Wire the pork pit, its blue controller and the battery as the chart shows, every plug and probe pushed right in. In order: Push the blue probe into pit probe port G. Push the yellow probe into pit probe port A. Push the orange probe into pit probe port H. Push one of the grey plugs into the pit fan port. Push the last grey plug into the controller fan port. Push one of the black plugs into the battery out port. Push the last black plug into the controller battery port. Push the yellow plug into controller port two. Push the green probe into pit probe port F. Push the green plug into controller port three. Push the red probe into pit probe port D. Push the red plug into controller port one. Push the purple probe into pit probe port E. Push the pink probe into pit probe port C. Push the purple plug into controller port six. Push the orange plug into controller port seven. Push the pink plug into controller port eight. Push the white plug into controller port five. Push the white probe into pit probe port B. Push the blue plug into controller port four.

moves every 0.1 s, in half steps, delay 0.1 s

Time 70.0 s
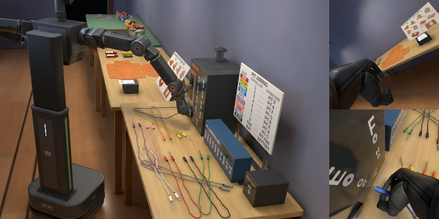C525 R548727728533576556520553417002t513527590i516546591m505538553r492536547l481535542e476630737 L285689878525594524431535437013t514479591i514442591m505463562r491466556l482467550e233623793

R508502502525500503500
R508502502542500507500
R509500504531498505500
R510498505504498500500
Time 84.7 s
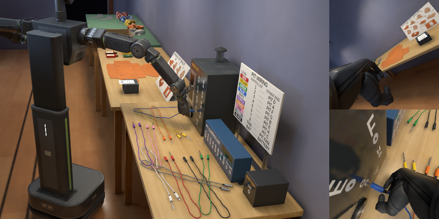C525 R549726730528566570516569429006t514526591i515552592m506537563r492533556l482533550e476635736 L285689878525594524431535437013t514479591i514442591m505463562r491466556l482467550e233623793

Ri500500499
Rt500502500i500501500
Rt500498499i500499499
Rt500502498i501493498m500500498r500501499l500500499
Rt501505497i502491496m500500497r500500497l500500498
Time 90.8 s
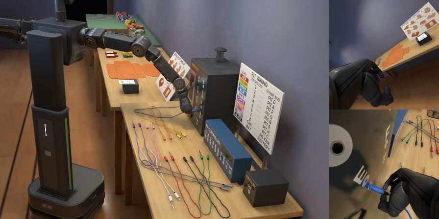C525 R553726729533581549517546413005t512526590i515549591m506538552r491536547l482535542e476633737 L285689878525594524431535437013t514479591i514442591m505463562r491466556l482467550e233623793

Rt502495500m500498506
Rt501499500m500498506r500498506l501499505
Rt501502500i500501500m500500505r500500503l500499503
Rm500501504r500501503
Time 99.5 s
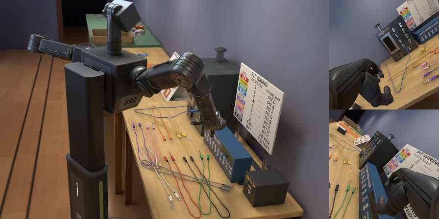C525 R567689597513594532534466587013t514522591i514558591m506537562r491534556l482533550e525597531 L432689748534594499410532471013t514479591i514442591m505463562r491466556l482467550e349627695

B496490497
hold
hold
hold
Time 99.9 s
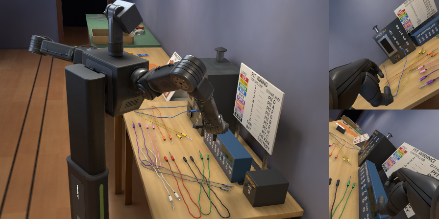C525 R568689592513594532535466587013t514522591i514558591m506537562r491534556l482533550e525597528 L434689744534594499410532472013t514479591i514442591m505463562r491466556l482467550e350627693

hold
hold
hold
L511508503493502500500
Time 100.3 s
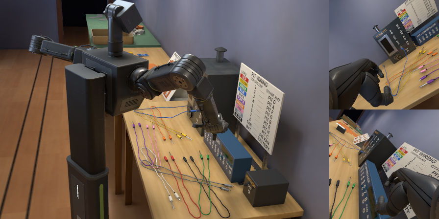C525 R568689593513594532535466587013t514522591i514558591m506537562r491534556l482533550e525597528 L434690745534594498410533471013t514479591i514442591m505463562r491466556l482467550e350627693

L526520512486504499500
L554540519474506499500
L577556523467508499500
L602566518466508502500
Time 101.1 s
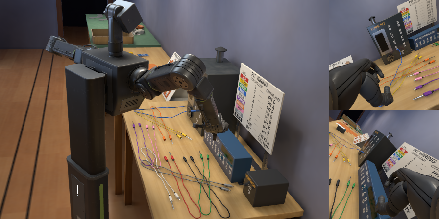C525 R568689593513594532535466587013t514522591i514558591m506537562r491534556l482533550e525596528 L458705747530591472407522471013t514479591i514442591m505463562r491466556l482467550e371635723

L632548462489500516500
L630542452489498516500
L629536443489498516500e622514562
L627530435487496517500e636496558
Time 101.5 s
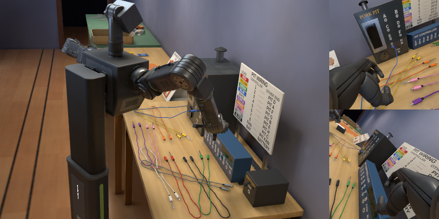C525 R568689593513594532535466587013t514522591i514558591m506537562r491534556l482533550e525596528 L479713741521591464405510470013t514479591i514442591m505463562r491466556l482467550e389640734

L623524430487494517500e645484550
L616520425485492518500e637490536
L612516423484490517500e631502523
L606516419485488514500e624516511
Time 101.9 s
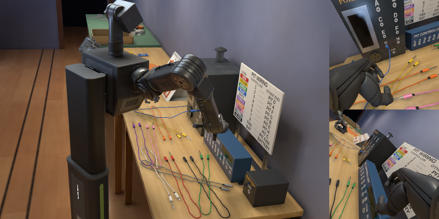C525 R568689593513594532535466587013t514522591i514558591m506537562r491534556l482533550e525596528 L499718729513589457406498467013t514479591i514442591m505463562r491466556l482467550e411639742

L602516417487486513500
L600518414489482509500
L598524415491476505500
L593538422496470498500
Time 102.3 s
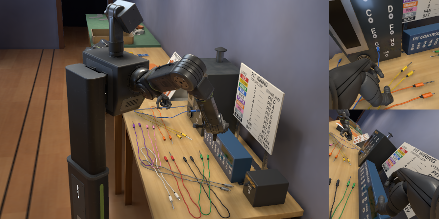C525 R568689593513594532535466587013t514522591i514558591m506537562r491534556l482533550e525596528 L517721716510587451409488460013t514479591i514442591m505463562r491466556l482467550e429645741

L584554437504466491500
L564572463510464485500
L548586487512464481500
L528580504510470485500
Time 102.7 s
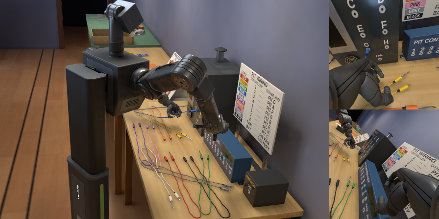C525 R569689593513594532535466587013t514522591i514558591m506537562r491534556l482533550e525596528 L531730706521587455417492445013t514479591i514442591m505463562r491466556l482467550e436664734

L513566511507478489500
L502542511505486492500
hold
hold
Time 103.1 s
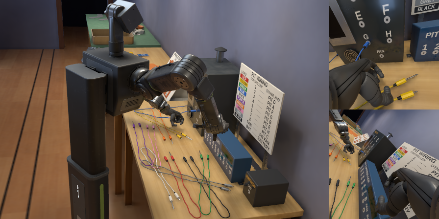C525 R568689593513594532535466587013t514522591i514558591m506537562r491534556l482533550e525596528 L535740707531587461423499436013t514479591i514442591m505463562r491466556l482467550e435674729

L497502502
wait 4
L496498500
hold
hold
hold
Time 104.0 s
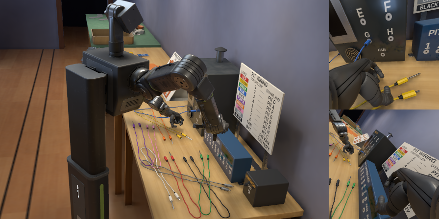C525 R568689593513594532535466587013t514522591i514558591m506537562r491534556l482533550e525596528 L534741708532587462424500435013t514479591i514442591m505463562r491466556l482467550e435674729

L510510501e518498499
L522522501500502500500e532502490
L532534502500504500500
L530540503
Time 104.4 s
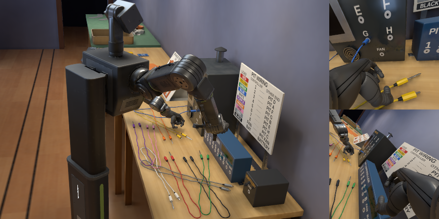C525 R568689593513594532535466587013t514522591i514558591m506537562r491534556l482533550e525596528 L537744708532587462423500436013t514479591i514442591m505463562r491466556l482467550e439675727

L519540500
L506534499
L496524493499500498500
L491514489
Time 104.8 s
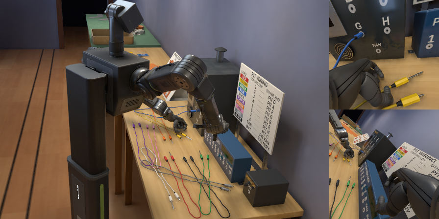C525 R568689593513594532535466587013t514522591i514558591m506537562r491534556l482533550e525596528 L540750708532587461423500437013t514479591i514442591m505463562r491466556l482467550e442677724

L492508484
L497502480
L504500476
L510500475
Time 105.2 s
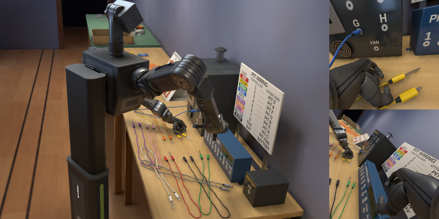C525 R568689593513594532535466587013t514522591i514558591m506537562r491534556l482533550e525596528 L539751705532586461423500436013t514479591i514442591m505463562r491466556l482467550e442679723

L513500476
L514500477
L511502484
L507504489
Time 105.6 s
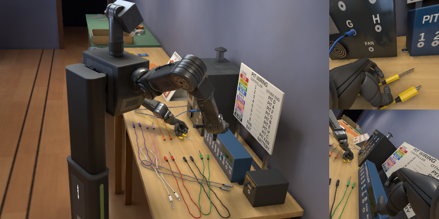C525 R568689593513594532535466587013t514522591i514558591m506537562r491534556l482533550e525596528 L542751701532586461423500437013t514479591i514442591m505463562r491466556l482467550e444681721

hold
hold
hold
hold
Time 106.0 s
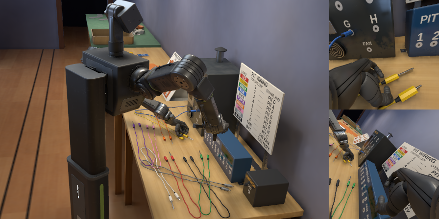C525 R568689593513594532535466587013t514522591i514558591m506537562r491534556l482533550e525596528 L543751700532586461423500436013t514479590i514443591m505463562r491466556l482467550e445681720

Lt500496500i500505500
hold
Lt500496500
Lt500497500i501505500
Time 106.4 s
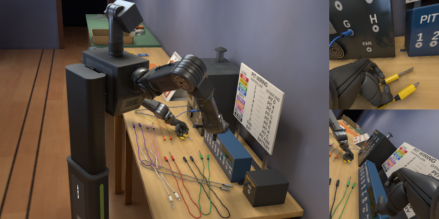C525 R568689593513594532535466587013t514522591i514558591m506537562r491534556l482533550e525596528 L543751700532586461423500436009t515476590i515447591m505463562r491466556l482467550e445681720

hold
Lt500497500i501505500
Li500505500
L497500499t499497500i500505500
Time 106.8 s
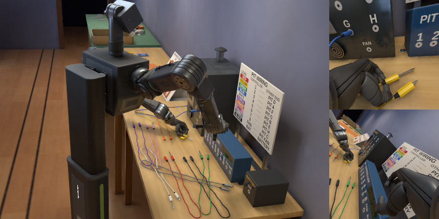C525 R568689593513594532535466587013t514522591i514558591m506537562r491534556l482533550e525596528 L543751700532586461423500436004t515474590i516452592m505463562r491466556l482467550e445681720

Lt499500500i500501500
Lt500496498i501504498m500500499r500500498l500500499
Lt500495498i501505497m500500497l500500498
Lr500500497l501500498
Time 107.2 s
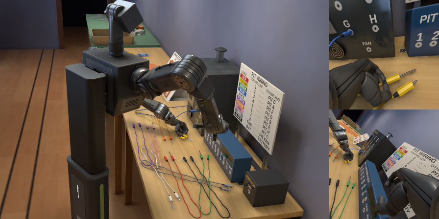C525 R568689593513594532535466587013t514522591i514558591m506537562r491534556l482533550e525596528 L543751700532586461423500436002t515473590i516454591m505463561r491466554l482467549e445681720

Lm500500497l501500498
Lt500494498m500500497r500500498l501500498
Lt500495498r500500498l500500498
Lt500494498i501505498m500500497r500500498l500500498
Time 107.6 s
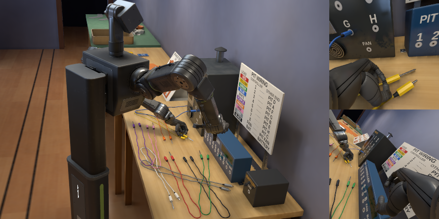C525 R568689593513594532535466587013t514522591i514558591m506537562r491534556l482533550e525596528 L542751700532586461423500436002t515473590i516454591m506463557r492466552l482467547e444681720

Lr500500498l500500498
Lm500500498r500500498
Li501506497m500500498r500499498l500499498
hold
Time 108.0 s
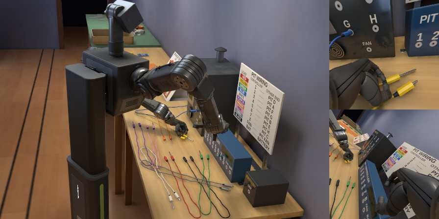C525 R568689593513594532535466587013t514522591i514558591m506537562r491534556l482533550e525596528 L542751700532586461423500436001t515473590i516454592m506463554r492466549l482466544e444681720

hold
hold
Lt500494498m500499499r500499499l500499499
hold
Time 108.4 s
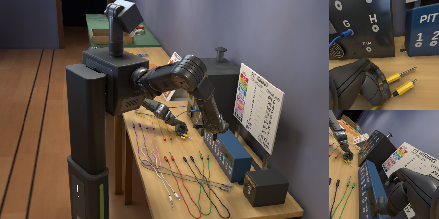C525 R568689593513594532535466587013t514522591i514558591m506537562r491534556l482533550e525596528 L542751700532586461423500436000t515471590i516456591m506463553r492465548l482465543e444681720

hold
hold
Li501505498r500499499
hold
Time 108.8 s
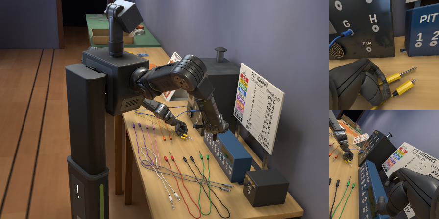C525 R568689593513594532535466587013t514522591i514558591m506537562r491534556l482533550e525596528 L542751700532586461423500436000t515471590i516456591m506462553r492465547l482465543e444681720

hold
Lt500495498i500502498m500501502r500501501l500500501
Lt500498499i500498499m500502506r500502505l500501502
Lt500502500i499493500m500501506l501502506
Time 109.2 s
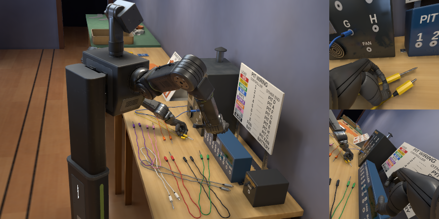C525 R568689593513594532535466587013t514522591i514558591m506537562r491534556l482533550e525596528 L542751700532586461423500436000t515471590i516455591m506463555r492465549l481465544e444681720

L498498501i499493500l500501504
Lt499503501i499494501r500500502
Li499496501m500500502r500500502l500500501
Li500499500l500500501
